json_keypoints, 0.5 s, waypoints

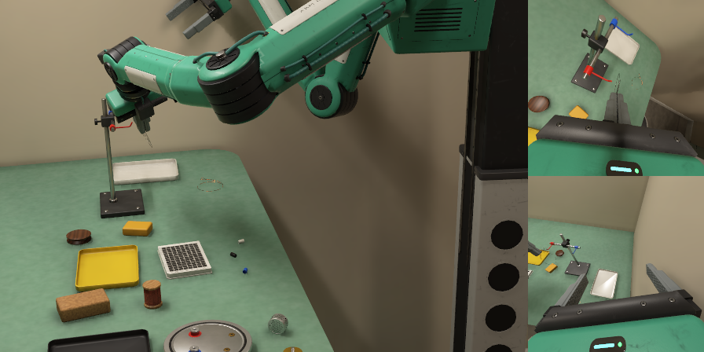R 547 -399 1201, 80 22 -55, 39 -90 20, 110. L 613 -53 1058, -2 -59 -81, -88 -38 30, 0. Camera 403 1699 1610, -2 -93 -36, -100 3 -3
{"right": {"points": [451.0, -425.6, 1267.4, 522.2, -340.2, 1188.3, 572.4, -457.4, 1213.8]}, "left": {"points": [615.3, 17.3, 1154.9, 604.2, -57.2, 1061.0, 622.0, -49.5, 1054.9]}}

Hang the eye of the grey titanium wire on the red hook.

{"right": {"points": [450.8, -425.7, 1267.4, 522.1, -340.3, 1188.3, 572.3, -457.5, 1213.9]}, "left": {"points": [622.1, 18.4, 1148.1, 611.1, -55.7, 1053.8, 628.7, -48.1, 1047.9]}}
